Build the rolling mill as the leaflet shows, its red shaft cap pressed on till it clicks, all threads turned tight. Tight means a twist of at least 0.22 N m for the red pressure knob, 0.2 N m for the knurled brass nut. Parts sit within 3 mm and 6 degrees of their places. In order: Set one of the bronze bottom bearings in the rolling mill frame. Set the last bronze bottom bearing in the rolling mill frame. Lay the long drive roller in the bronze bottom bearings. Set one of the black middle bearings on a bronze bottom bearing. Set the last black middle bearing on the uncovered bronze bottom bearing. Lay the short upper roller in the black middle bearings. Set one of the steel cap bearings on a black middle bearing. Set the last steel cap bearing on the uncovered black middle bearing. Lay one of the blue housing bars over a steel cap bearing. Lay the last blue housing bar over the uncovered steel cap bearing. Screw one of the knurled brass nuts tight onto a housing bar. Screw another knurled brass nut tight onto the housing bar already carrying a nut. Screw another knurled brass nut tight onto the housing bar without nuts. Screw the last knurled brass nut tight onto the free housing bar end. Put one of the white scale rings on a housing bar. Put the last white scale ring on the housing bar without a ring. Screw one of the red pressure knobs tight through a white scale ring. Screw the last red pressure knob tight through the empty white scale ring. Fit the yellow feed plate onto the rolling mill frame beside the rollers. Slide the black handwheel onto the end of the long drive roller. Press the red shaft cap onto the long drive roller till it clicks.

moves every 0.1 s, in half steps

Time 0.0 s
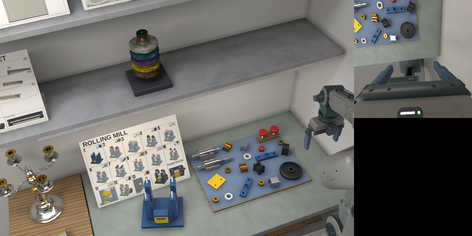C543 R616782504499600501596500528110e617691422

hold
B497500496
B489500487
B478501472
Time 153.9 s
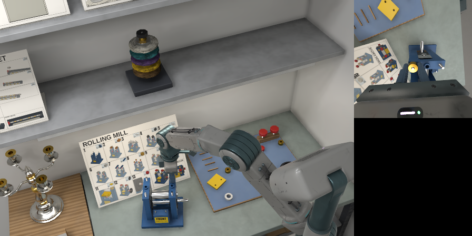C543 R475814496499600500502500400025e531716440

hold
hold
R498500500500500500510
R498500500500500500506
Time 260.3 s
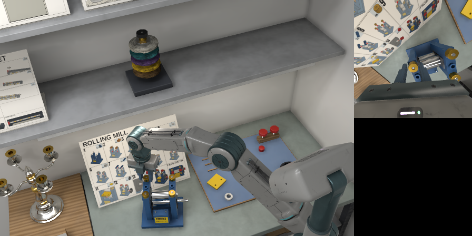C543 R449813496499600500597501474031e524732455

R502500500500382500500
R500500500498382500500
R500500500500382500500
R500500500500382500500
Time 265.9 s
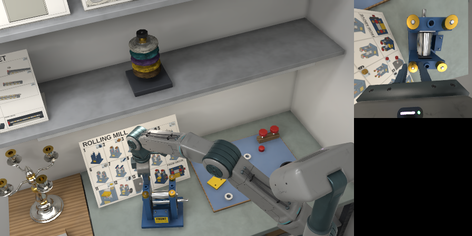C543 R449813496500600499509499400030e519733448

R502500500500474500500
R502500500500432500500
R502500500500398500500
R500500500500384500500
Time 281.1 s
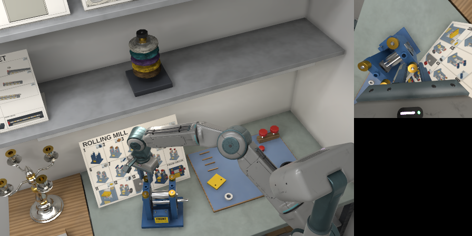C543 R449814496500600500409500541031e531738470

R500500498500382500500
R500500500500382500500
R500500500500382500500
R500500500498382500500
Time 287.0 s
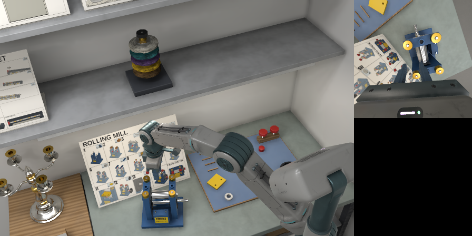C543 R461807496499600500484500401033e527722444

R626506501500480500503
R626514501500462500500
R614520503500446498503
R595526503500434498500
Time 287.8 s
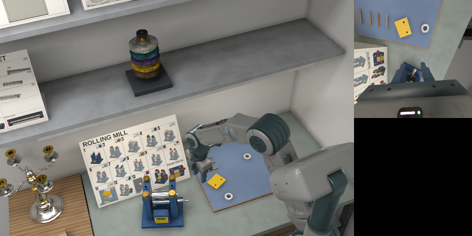C543 R504817497499600500561501421041e551706445

R579530504500424498500
R578530506500426498500
R579530504500426500504
R577530503498426500500
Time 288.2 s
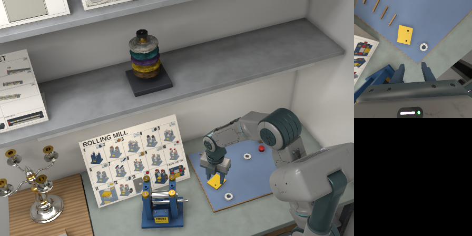C543 R517822498499600501590501456045e559704448

R573534502498430500500
R561540502500440500500
R544552503500456500500
R528568502500472500500
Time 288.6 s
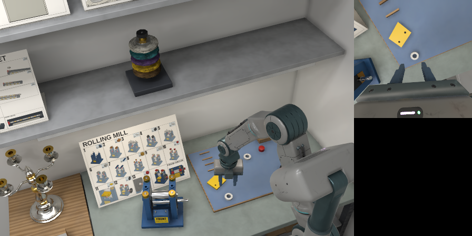C543 R530830499499600500600501496045e565704453

R514568501
R506552501500496498500
R500530500
R500516500500500500500
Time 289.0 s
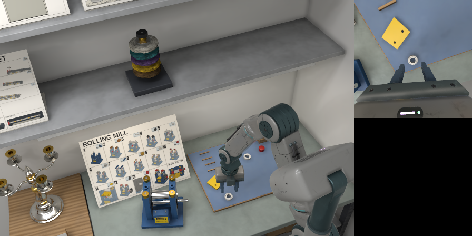C543 R532842499500600500600500502045e561709460

R500508500
hold
hold
R500500500
hold
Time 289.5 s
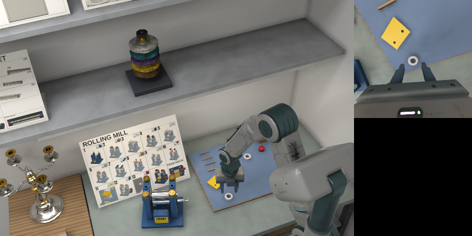C543 R532842499500600500600500502045e561710461

hold
R500510500
R500522500
R500538500
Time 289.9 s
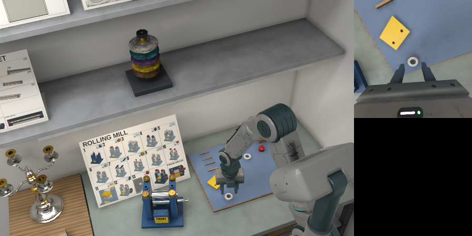C543 R532845499500600500600500502045e560711462

R500546500
R500542500
R498528500
R498514500
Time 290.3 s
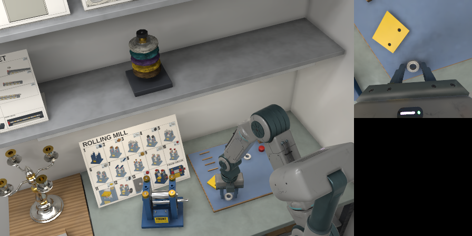C543 R531853499500600500600500502045e557716466

R500506500
hold
hold
hold
R500500500500500500460
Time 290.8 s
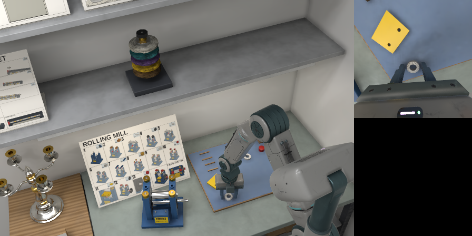C543 R532853499500600500600500502045e556716467

R500500500500500500460
R500500500500500500467
hold
R500496498
R500482498
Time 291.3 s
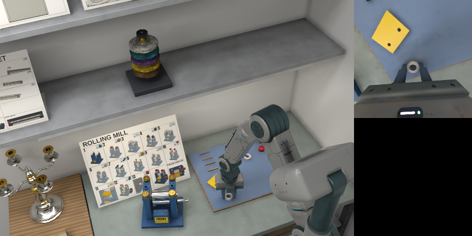C543 R532853499500600500600500502032e556716467

R498462500e522476484
R487434495
R471412492
R440404482
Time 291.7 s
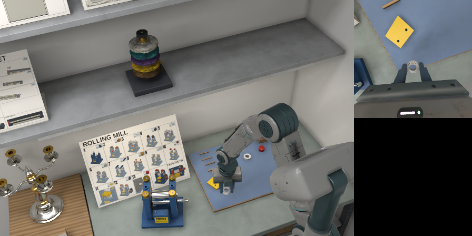C543 R528839498499600500600501502032e561709460

R418408473
R400414468500502500500
R396418467
R395418467
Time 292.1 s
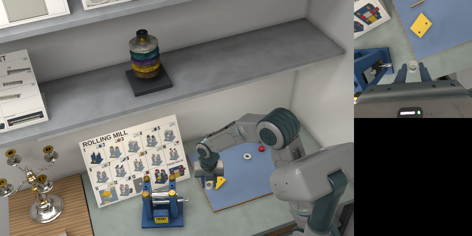C543 R508821491500600500600500501032e559704449

R394422468500502500500
R393436474
R393456483
R398478492
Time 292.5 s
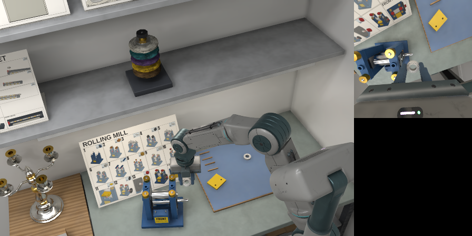C543 R489810486500600500600500500032e552705445

R409492496
R437504500
R465510501
R487510502
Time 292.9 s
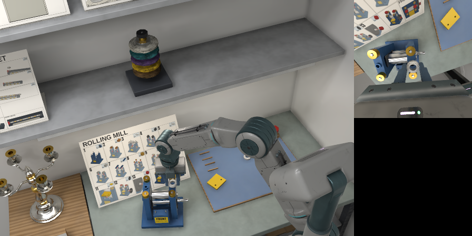C543 R475810486500600500600500500032e544711447

R496506501
R498502500
hold
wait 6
R500504502
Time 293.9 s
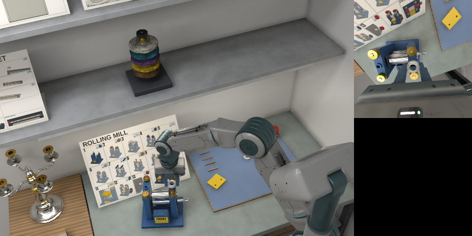C543 R475811486499600500600501500032e543711448

R500506502
R501506504498502502500
R502506502
R502508500
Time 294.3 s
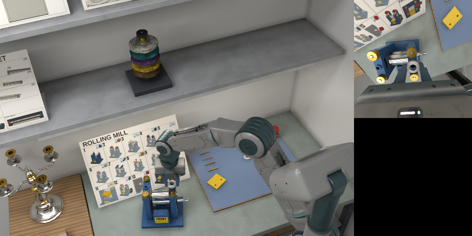C543 R475812486499600499600501500032e543712449

R498510498
R498510500
R500510500
R502510500
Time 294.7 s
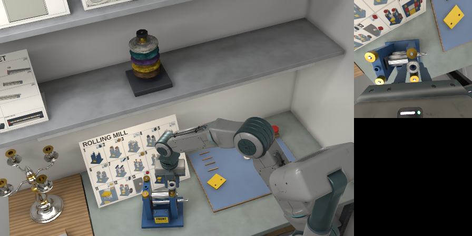C543 R475814486499600499600501500032e542712449

hold
R500502500
hold
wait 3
R500502500500500500510
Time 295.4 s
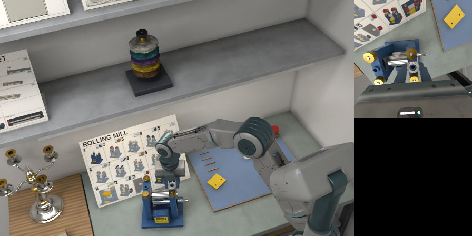C543 R475814486499600499600501500032e542713449

R500502500500500500509
hold
hold
R500490500
R500476500
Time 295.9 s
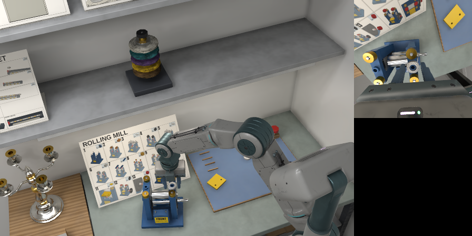C543 R475814486499600499600501500041e542712449

R508468502
R520472500
R546484503
R576494507
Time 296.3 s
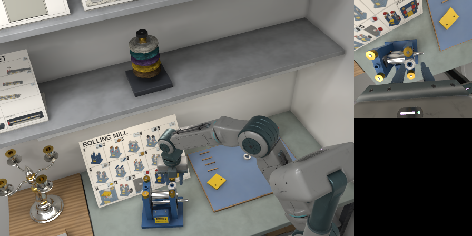C543 R477809486499600499600501500041e546709447

R599508524
R604520550500498500500
R598532571
R594538582
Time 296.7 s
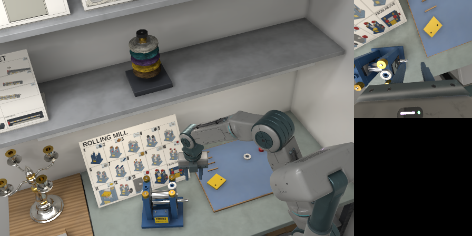C543 R496812493499600500600501500041e555705449

R591540586500500498503
R591538586
R589538587
R589538587
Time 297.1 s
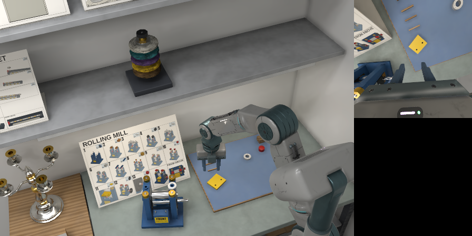C543 R514819510499600500600501501044e560708458

R589540585500498500500
R589540585
R591540586
R590538588e543538560
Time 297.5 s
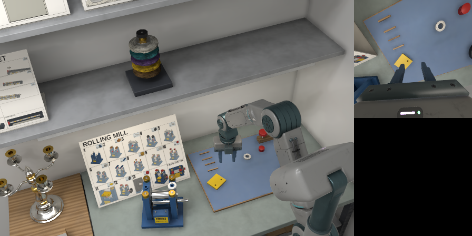C543 R534828530499600500600501502044e566714470

R589538587502500500503
R589538585
R580536577
R569532565
